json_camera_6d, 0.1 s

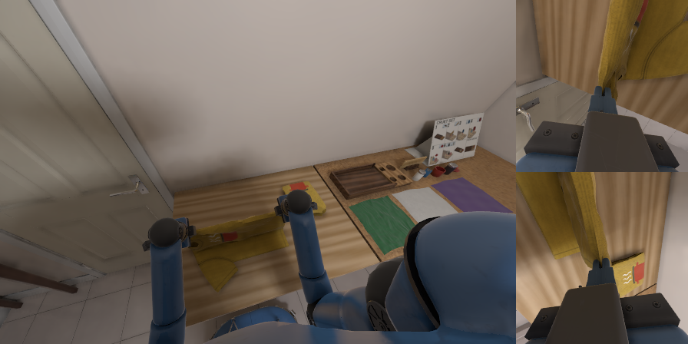R 100 171 732, -10 36 93, -24 -91 33, 3. L -269 241 665, -10 36 93, 23 91 -33, 3. Base. Camera 819, 0 -69 -72
{"right": {"position": [0.100, 0.171, 0.732], "rotation": [-0.967, 0.185, -0.178, -0.235, -0.914, 0.330], "gripper": 0.003}, "left": {"position": [-0.269, 0.241, 0.665], "rotation": [0.967, -0.182, 0.177, 0.233, 0.914, -0.332], "gripper": 0.003}, "base": [0.000, 0.000, 0.000]}

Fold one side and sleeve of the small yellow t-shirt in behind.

{"right": {"position": [0.099, 0.176, 0.744], "rotation": [-0.967, 0.184, -0.179, -0.239, -0.901, 0.363], "gripper": 0.002}, "left": {"position": [-0.270, 0.246, 0.677], "rotation": [0.967, -0.182, 0.178, 0.236, 0.900, -0.365], "gripper": 0.001}, "base": [0.000, 0.000, 0.000]}
